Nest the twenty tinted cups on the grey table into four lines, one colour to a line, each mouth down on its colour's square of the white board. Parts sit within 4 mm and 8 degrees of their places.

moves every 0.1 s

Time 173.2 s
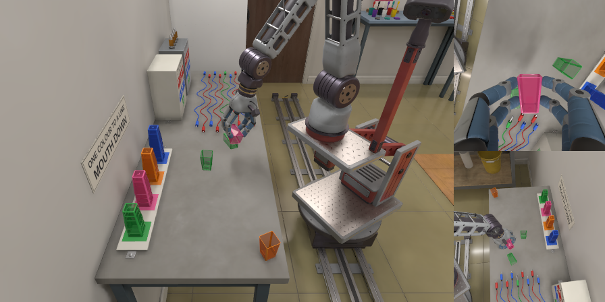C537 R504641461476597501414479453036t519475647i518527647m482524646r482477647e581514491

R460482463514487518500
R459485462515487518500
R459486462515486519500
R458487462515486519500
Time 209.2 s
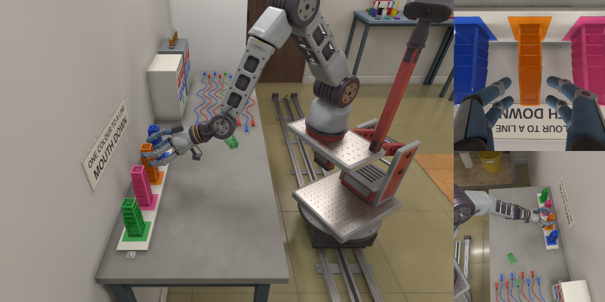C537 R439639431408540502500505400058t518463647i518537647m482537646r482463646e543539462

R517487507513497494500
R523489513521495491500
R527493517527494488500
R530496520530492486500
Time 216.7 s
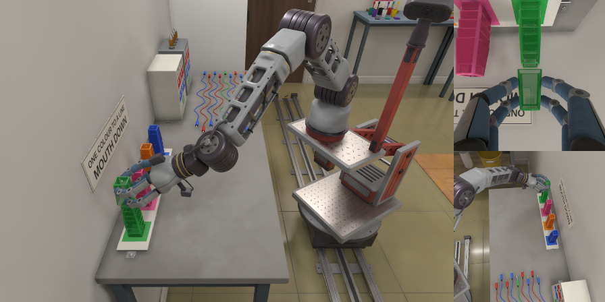C537 R436628377411546502499502400034t518476647i518526647m482523647r482478646e547552438

R501520499
R500524500
R500527500
R500523500
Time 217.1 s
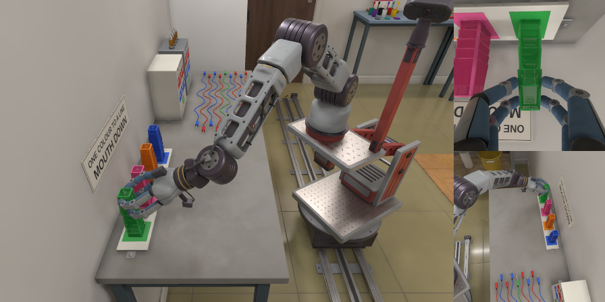C537 R436638377412547503499503400034t518476647i518526647m482523647r482478646e545557435

R500516500
R500509500
R500504500
hold
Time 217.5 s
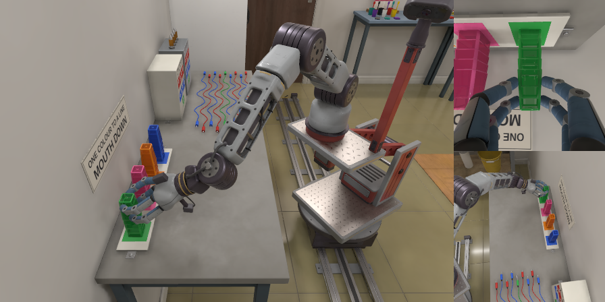C537 R436641377412547503499503400034t518476647i518526647m482523647r482478646e544559434

hold
R500501500t500504500i500494499m500495499r500505499
Rt500501500i500498500m500498500r500502500
Rt500499500i500501500m500501500r500499500
R500501500
Ri500501500m500501500r500499500
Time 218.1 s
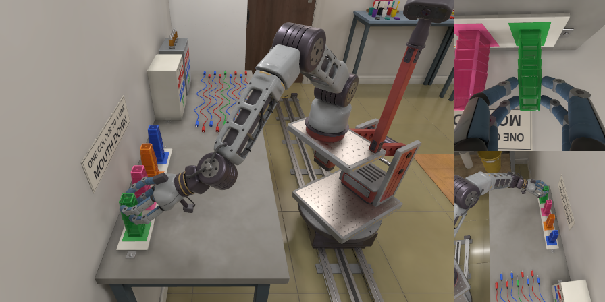C537 R436642377412547503499503400037t518475647i518528647m482525647r482476646e544559434

R500501500t500499500i500501500m500501500r500499500
Rt500497500i500503500m500503500r500497500
Rt500493500i500506500m500507500r500493500
Rt500491500i500509500m500510500r500490500
Rt500491500i500509500m500510500r500490500
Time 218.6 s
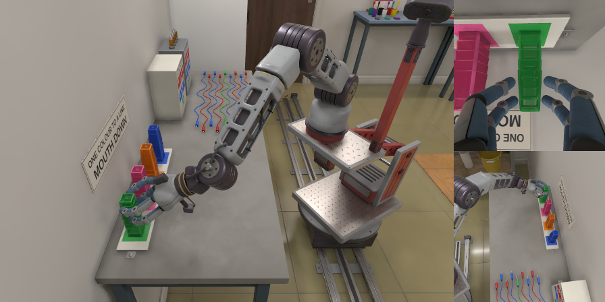C537 R436642377412547503499503400049t518468647i518533647m482531647r482470647e544559434

Ri500505500r500493500
Ri500501500
R501497500r500497500
R504493500t500496500i500503500m500504500r500495500
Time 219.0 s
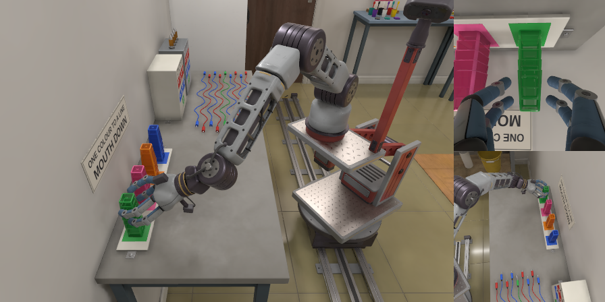C537 R437642377412547503499503400059t518463647i518538647m482537647r482463647e544559434

R507484500t500493500i500507500m500508500r500492500
R509474500t500490500i500510500m500510500r500490500
R513462500
R519453499
